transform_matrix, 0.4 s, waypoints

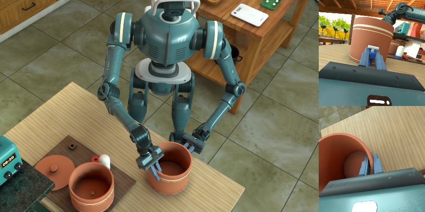R 664 6 128, 41 47 -78, 75 -66 0, 11. L 479 122 57, 81 -49 33, -51 -86 -1, 17. Base. Camera 1540 -59 1571, -66 2 -75, -5 100 8
right matrix: 0.514 0.752 0.413 0.664 0.589 -0.660 0.467 0.006 0.624 0.003 -0.782 0.128; gripper: 0.011
left matrix: -0.289 -0.514 0.808 0.479 0.165 -0.858 -0.487 0.122 0.943 -0.007 0.333 0.057; gripper: 0.017
base: 0.000 0.000 0.000

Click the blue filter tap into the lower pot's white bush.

right matrix: 0.513 0.752 0.414 0.664 0.589 -0.659 0.467 0.006 0.624 0.004 -0.781 0.127; gripper: 0.000
left matrix: -0.282 -0.515 0.810 0.473 0.160 -0.857 -0.489 0.124 0.946 -0.008 0.325 0.055; gripper: 0.001
